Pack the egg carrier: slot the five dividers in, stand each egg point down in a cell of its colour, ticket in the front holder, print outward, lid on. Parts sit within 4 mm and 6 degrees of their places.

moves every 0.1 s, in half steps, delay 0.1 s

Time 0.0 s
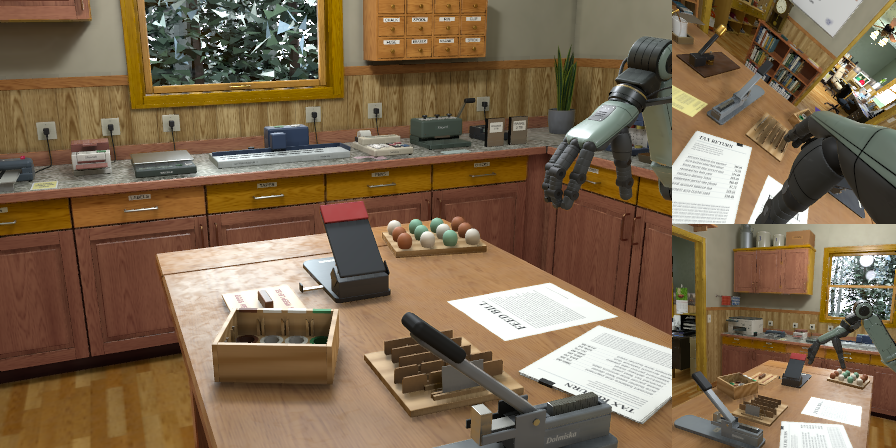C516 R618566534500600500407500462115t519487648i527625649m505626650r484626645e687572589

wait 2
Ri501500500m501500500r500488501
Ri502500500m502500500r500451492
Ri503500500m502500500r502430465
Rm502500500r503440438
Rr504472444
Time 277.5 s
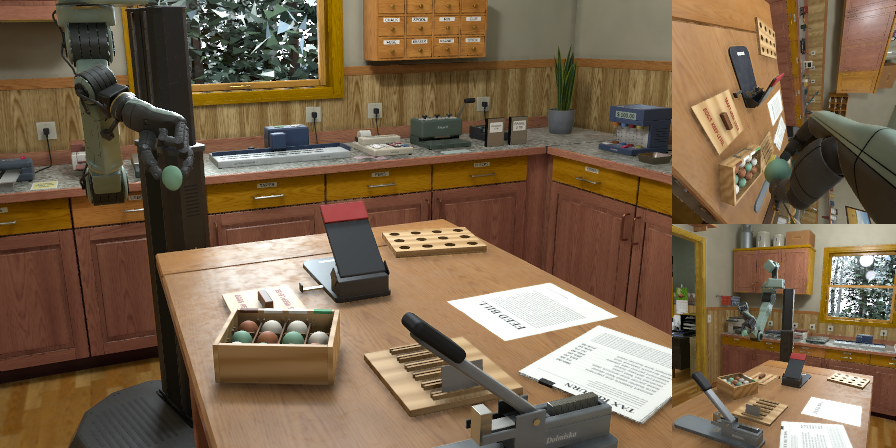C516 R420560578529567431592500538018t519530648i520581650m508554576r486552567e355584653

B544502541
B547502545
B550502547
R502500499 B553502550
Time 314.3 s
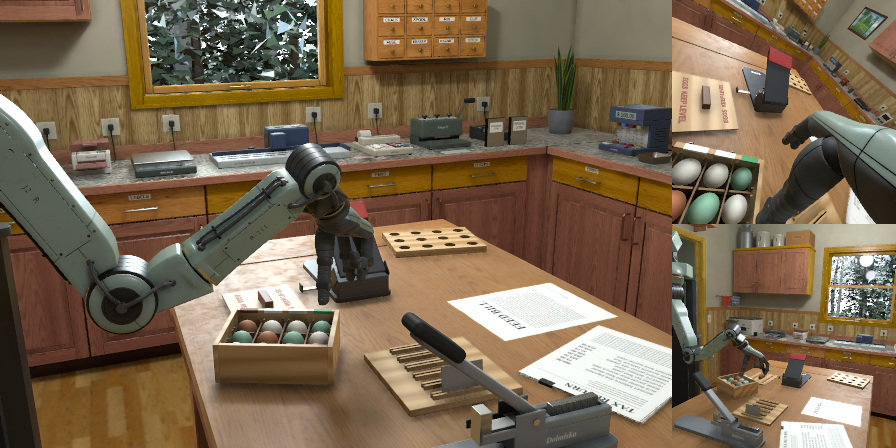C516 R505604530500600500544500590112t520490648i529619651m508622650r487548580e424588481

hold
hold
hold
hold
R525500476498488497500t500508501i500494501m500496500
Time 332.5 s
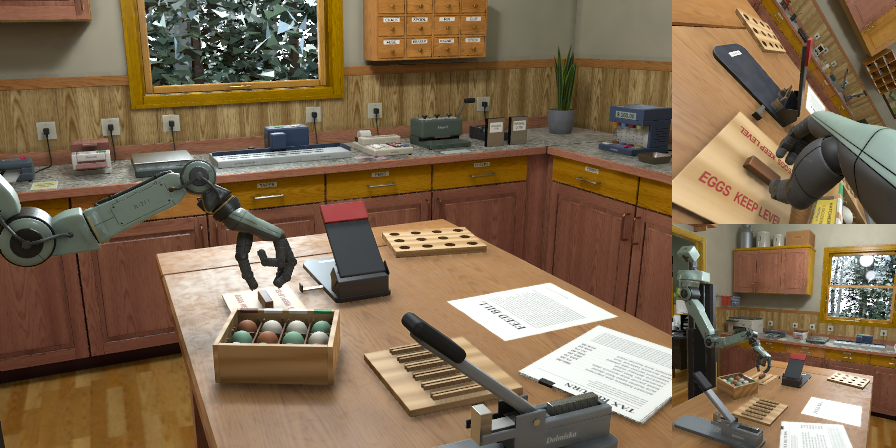C516 R464623581508597475595500531034t519530648i531582650m508583650r487549580e355586550

hold
hold
R496514505
R492530510
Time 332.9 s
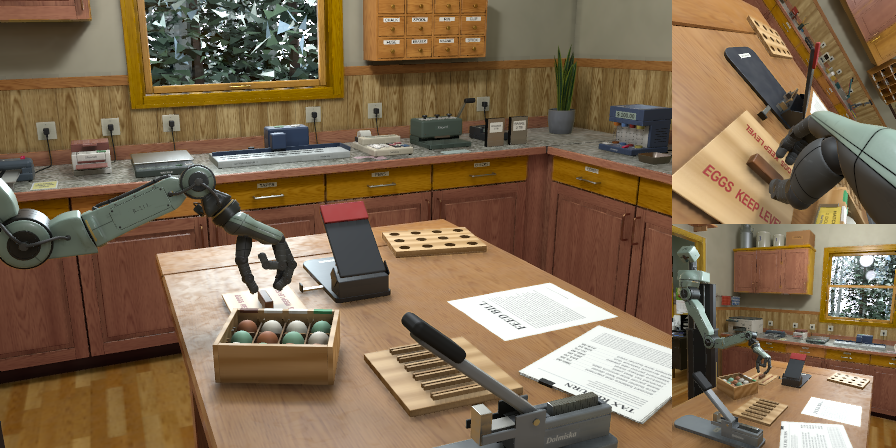C516 R464624581509597476594500535034t519530648i531582650m508583650r487549580e354586549

R493536507
R498530504
R498518501
R500506500
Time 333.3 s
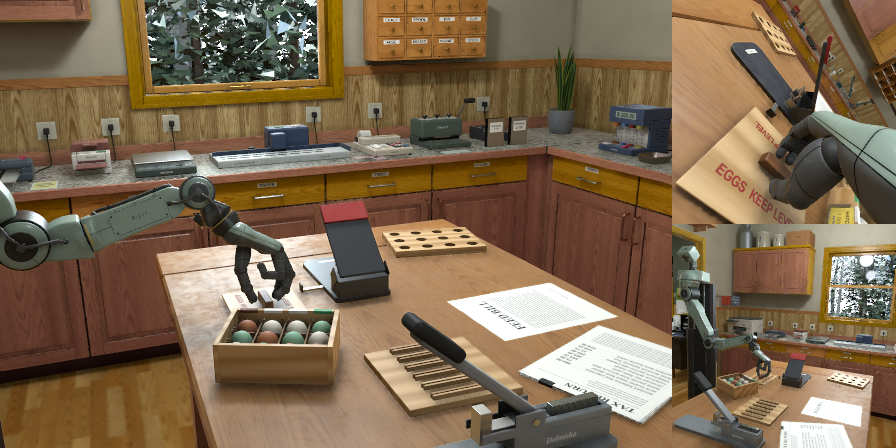C516 R463631583509597475594500535034t519530648i531582650m508583650r487549580e353587549

hold
Rt500501500m500499500
Rt500504500i500497500m500496500
Rm500496500
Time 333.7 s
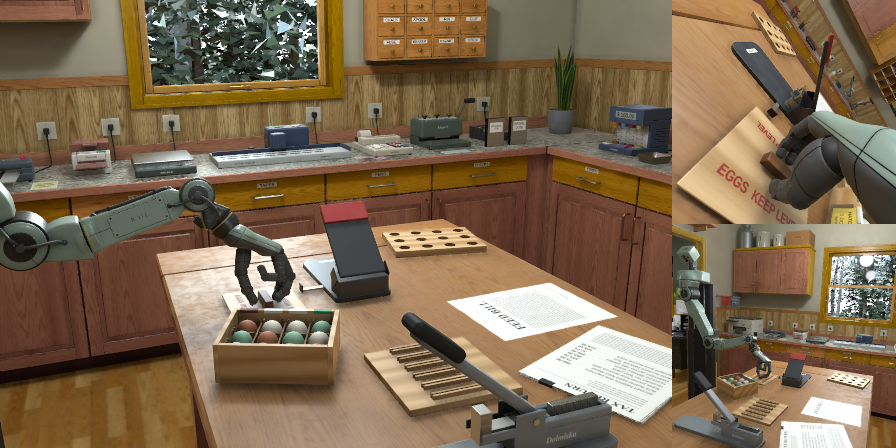C516 R463631583509597476594499535033t519530648i531582649m508582650r487549580e353587549

Rt500504500i500497500m500496500
Rt500503500i500496500m500496500
Rt500503500i500496500m500496500
Rt500503500i500496500m500495500
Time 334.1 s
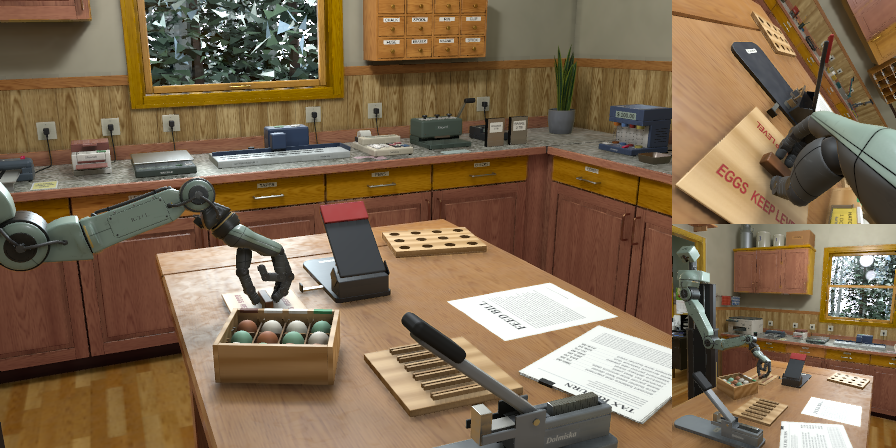C516 R463631583510597476594499535024t519535648i531579650m508577650r487549580e353587549

Rt500503500i500495500m500495500
Rt500503500i500495500m500495500
Rt500498500i500495500m500495500
Ri500494500m500501500
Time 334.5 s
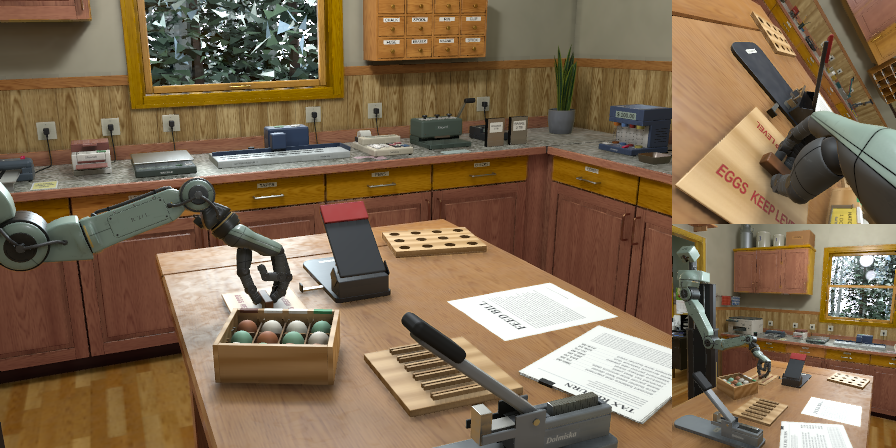C516 R463631583510597476594499535017t519537649i531574650m508572650r487549580e353587549

Ri500494500
Ri500494499
Ri500493499
Rt500504499i500497499m500497499
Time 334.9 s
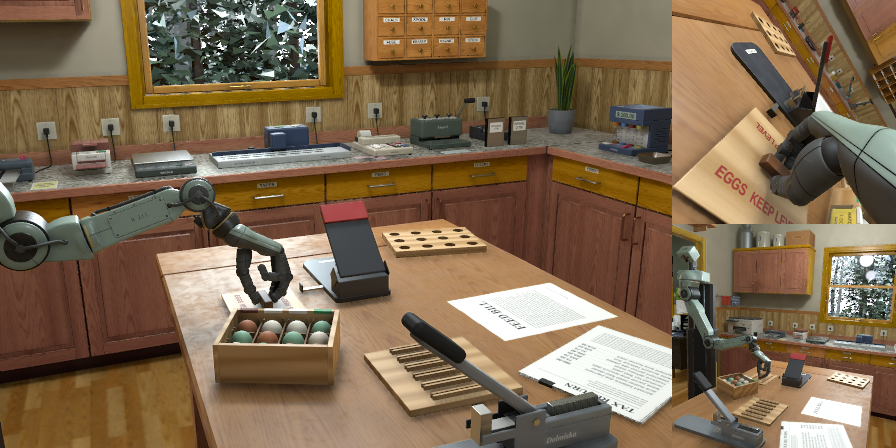C516 R463631583510597476594499535018t519534648i531570650m508573650r487549580e353587549

Rt501512498i499494498m500494498r500500497
Rt502519495i498492496m499491496r500500496
Rt502519495i498490497
Ri498489497m499492497r500500497
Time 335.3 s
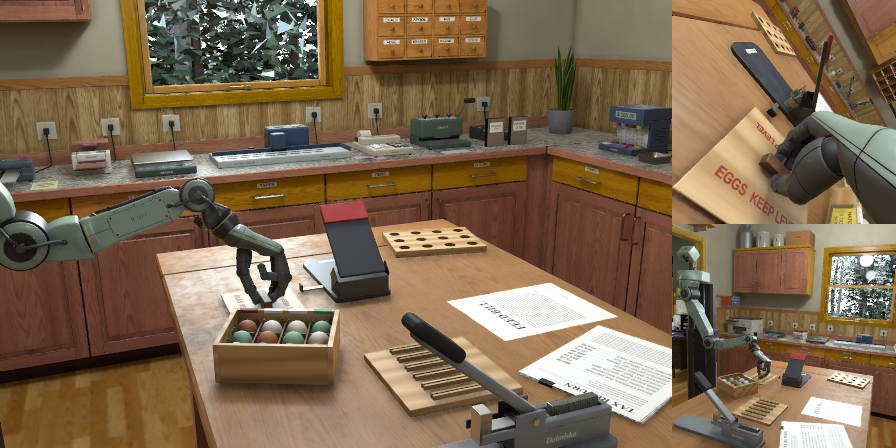C516 R463631583510597476594499535013t519537648i531569650m508570649r487549576e353587549

Rm500492497r500500497
Ri498489496r500500497
Rt502519494i498490496r500501497
Rr500501497
R499500498
